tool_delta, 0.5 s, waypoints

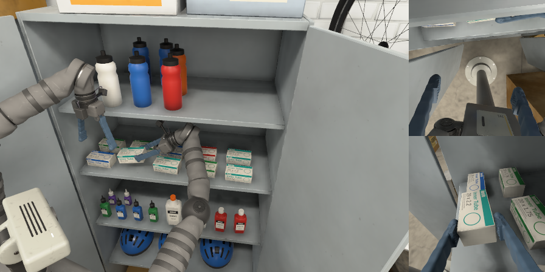R -274 688 931, -87 49 10, 12 0 99, 59. L -381 524 774, 0 100 0, 92 0 -39, 124. Camera 772, 1 54 84, 100 -1 0

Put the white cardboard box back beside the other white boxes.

R491500507500501500497 L500500500
